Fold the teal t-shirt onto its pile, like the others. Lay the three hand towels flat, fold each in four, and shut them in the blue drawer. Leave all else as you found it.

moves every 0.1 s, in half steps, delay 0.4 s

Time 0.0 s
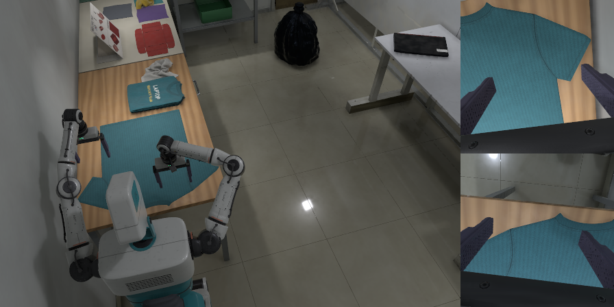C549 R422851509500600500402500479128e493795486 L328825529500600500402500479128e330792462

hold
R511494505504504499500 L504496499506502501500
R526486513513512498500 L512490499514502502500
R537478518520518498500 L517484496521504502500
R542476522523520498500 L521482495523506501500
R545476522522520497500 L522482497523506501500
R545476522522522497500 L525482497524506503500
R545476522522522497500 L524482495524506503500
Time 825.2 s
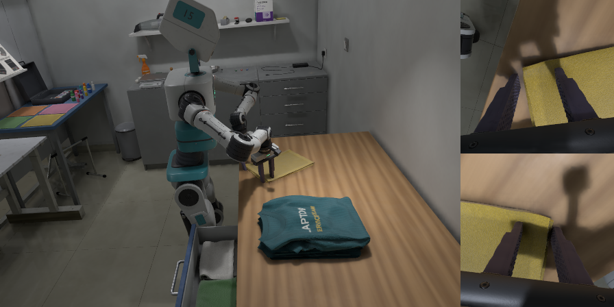C526 R524721621504598518413512452043e495638541 L505721654517598493586488549045e515644730

R508502503 L506502505
R506504502501502498494 L506504505501500498493
R508504503 L508504506
R506504502500500497493 L506504505501500498493
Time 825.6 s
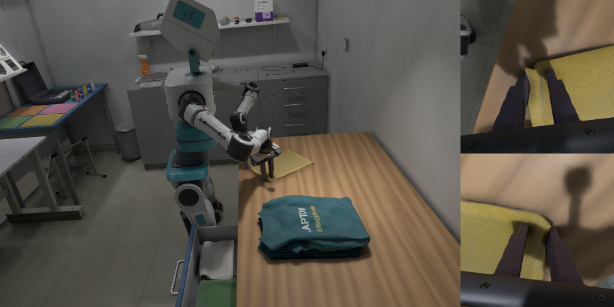C526 R525721622505598519413514452028e495638541 L506721655519598494586486549027e516643730

R508504503 L508504506502498497500
R505504504501500498494 L508506506504498498493
R508504503502500497494 L508506506503500500494
R507506500501500498495 L508506506501500498495
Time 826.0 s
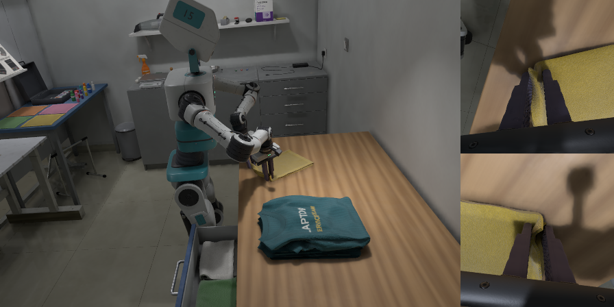C526 R526721623507598520413515453017e495638541 L508721656521598495586484549017e516643730

R507506500501500498495 L508508506501500498495
R507508500 L505508506503500500495
hold
hold
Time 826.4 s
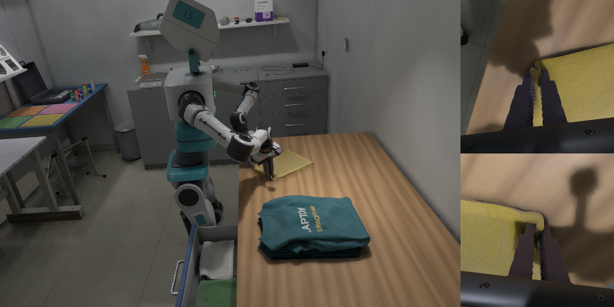C526 R527721624509597521414518453009e495639541 L509721656522597496585482549011e516643730

hold
hold
hold
R506496499e508490503 L507496508
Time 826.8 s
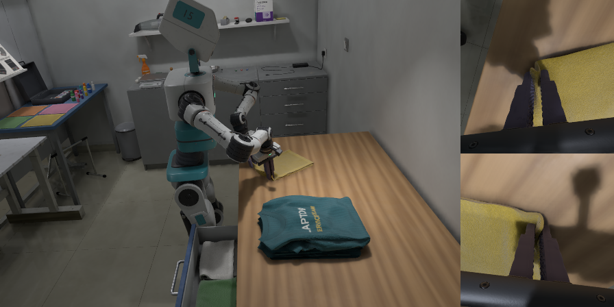C526 R528721624510597522414519453008e495639541 L509721657523597497585481549010e516643730

R509484502 L511484509502498501500
R512476504497500500500 L513478510
R514474505 L513474510
R515472507499502502500 L514472511499500502500
R517472508 L516472509
R518472509498500503500 L517472511500500503500
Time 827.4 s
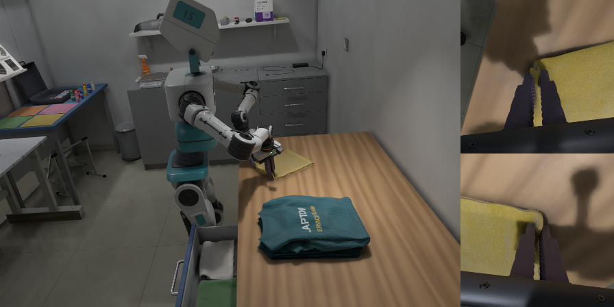C526 R529719624509597521414519453007e496637542 L511719658523597497585482549010e516642731

R523472510498500503500 L520472513499500504500
R526472512498500503500 L525472514
R529472515498500503500 L528472516498500503500
R528474516496500505500 L529474518499500504500
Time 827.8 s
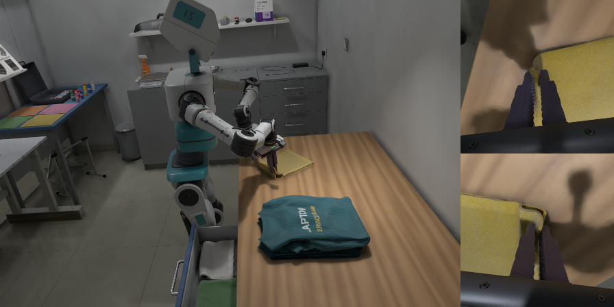C526 R532713626508598520413517453007e499635543 L514713660522598496585483549010e517638734

R528478516 L529478518499500504500
R531482516498500503500 L531482516498500503500
R532486517498500503500 L531486516496500505500
R532488517498500503500 L531488519e495484524
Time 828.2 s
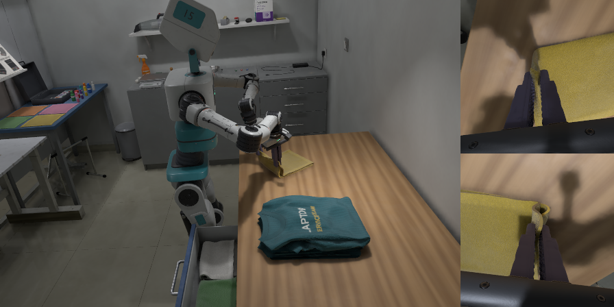C526 R538706629505598518413513453007e504633548 L520706663519598495586486550010e516633740

R534490518498500503500 L534490521499500504500
R534492518498500503500 L534492518499500504500
R535496517496500505500 L534496518496500505500
R537500518 L535500520
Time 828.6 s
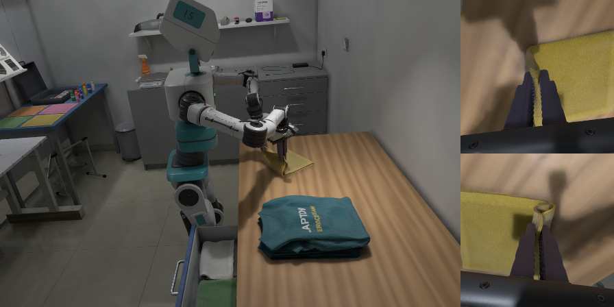C526 R545702633502599517413510452007e509632554 L527703667516599493586490550010e515631745

R537506521498500503500 L536506522498500503500
R535512520498500503500 L536512522499500504500
R535514520498500503500 L537516521498500506500
R535518517498500503500 L535516520
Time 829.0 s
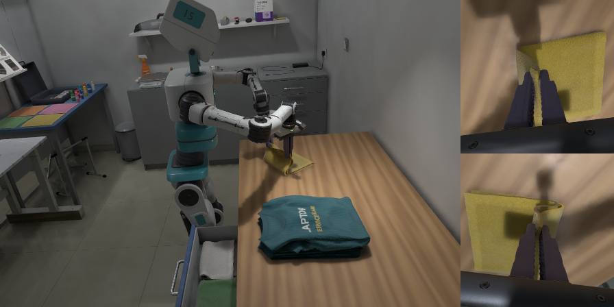C526 R552701637499599515412506452007e514631561 L534701671513599491586493550010e514628750

R532518517498500503500 L531516519498500503500
R529518515 L526518515
R526520512 L525520514
R523522510 L523522513
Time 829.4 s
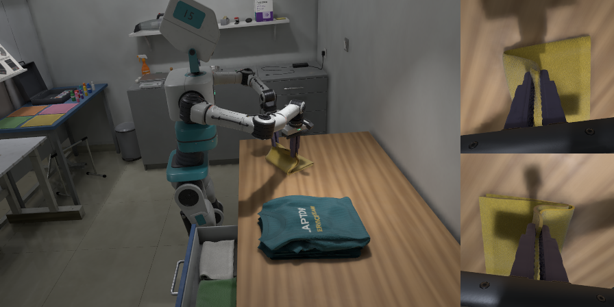C526 R560703642496599513412503452007e518632571 L542704675509599490587497550010e512629753

R521522511 L520522513
R521522511 L519522512
R520522510 L519522512
R518520509499500502500 L517520511499500502500
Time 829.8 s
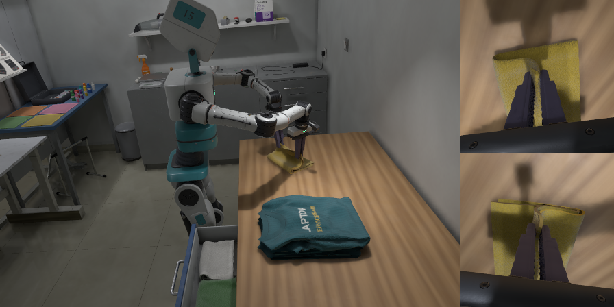C526 R567708645495599513412501452007e521634580 L549709679508599489587498550010e511632754

R517520508498500503500 L517520511498502503500
R517520508498500503500 L517520511499500504500
R517520508498500503500 L516518509499500504500
R511512506 L509512504e502496497
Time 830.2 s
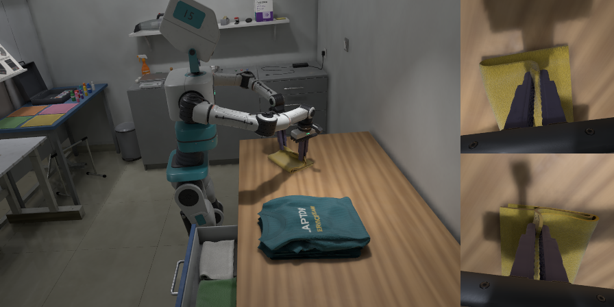C526 R571713647495599513412501452007e522636585 L552713681508599489587498550010e511633754

Le502492501
hold
hold
R504498501498500499510 L502496501499500502510
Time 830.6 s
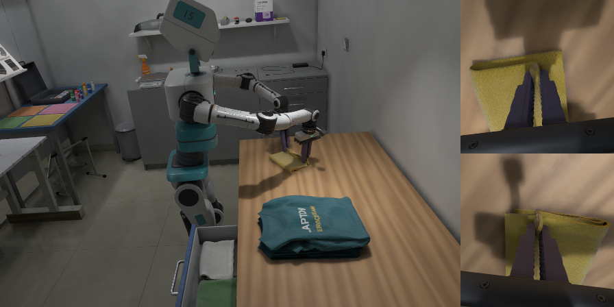C526 R574717649492599511413498451007e523637594 L556717683505599488587502549010e511636753

R508496503499498502528 L503494502499500502525
R506494505 L508492503
R506494505500500500540 L508492503500502500536
R508494506500500497529 L509492502501502498500
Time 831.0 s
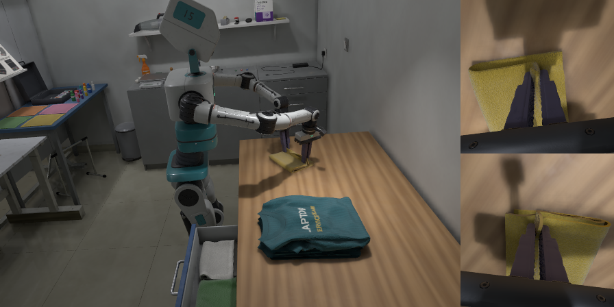C526 R574717649492599511413498452007e523637594 L556717683506599488587501549010e511635753

R510492507501500496521 L509492504502500497514
R508492506502500497500 L509492504501500496500
R508490503502500497500 L506490505501500496500
R504480501504500495500 L503480502502500497500
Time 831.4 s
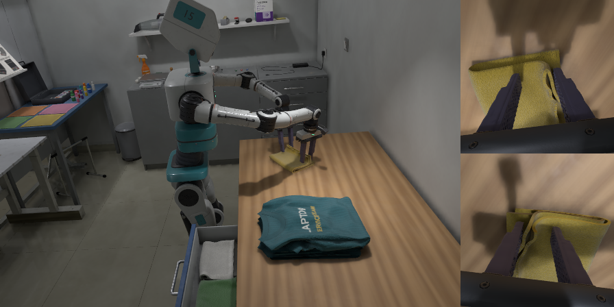C526 R576716650492599511413498451048e523637597 L557715684505599487587502549048e511634753

R502468501504500495500 L500468500502500497500
R498456499502502497500 L498458499502500497500
R496450499502500497500 L497452498504498495500
R495458496501500496500 L497458498
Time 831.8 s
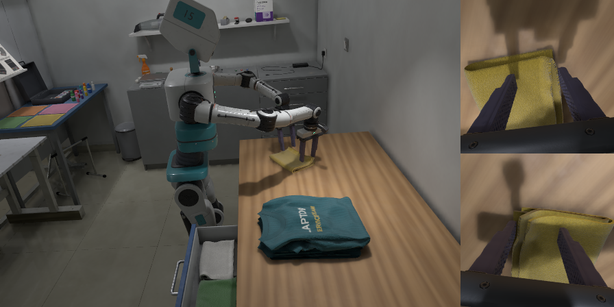C526 R578713651495599512413501451062e523636597 L559713685508599489587499549062e511633753

R494470495501500496500 L495470496501500496500
R489486494504500495500 L488486496502500494500
R483496492505500494497 L482494491505500494497
R474500485504502495500 L472498484505500494500
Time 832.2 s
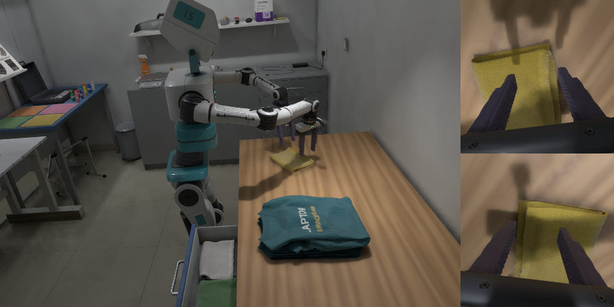C526 R577704651498599514413505451062e524632591 L559704684511599491587495549062e512629754

R463500479504502495500e485498443 L464500478505500494500
R454502475505500494500e481496435 L454502475504500495497
R446502471505500494495e475498431 L446502471504500495495
R440500467504500495500e470504431 L442502468503500492500
